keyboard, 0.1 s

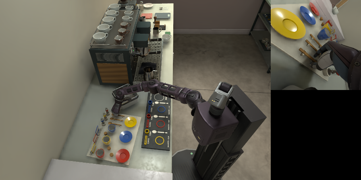R -238 1218 842, -16 98 6, -32 1 -95, 11, tips 13 23 104, 13 55 106, 5 37 63, -8 34 56, -18 33 50. Base. Camera 1208, -6 74 67, 100 8 0

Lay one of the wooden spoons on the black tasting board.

> f1 x8 index 0 -1 0 middle 0 0 -1 ring 0 0 -1 little 0 0 -1
